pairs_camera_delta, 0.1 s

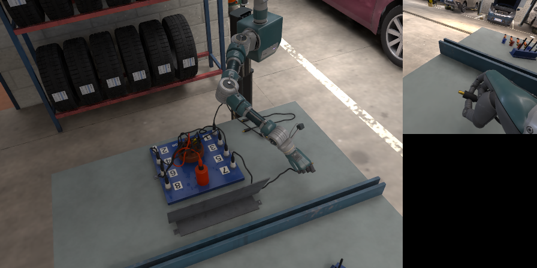R 484 156 1598, 47 49 73, 45 58 -68, 4, tips 18 32 107, 19 58 109, 6 45 62, -10 43 56, -22 42 51. Base. Camera 1283, -9 -73 -68

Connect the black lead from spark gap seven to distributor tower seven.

position x=-1 y=-5 z=-3 grip=-4 thumb thumb_x=+0 thumb_y=+6 thumb_z=-3 index index_x=+2 index_y=-11 index_z=-6 middle middle_x=+0 middle_y=+0 middle_z=+0 ring ring_x=+0 ring_y=+0 ring_z=+0 little little_x=+1 little_y=+0 little_z=+1 | base forward=+0 left=+0 turn_left=+0.0
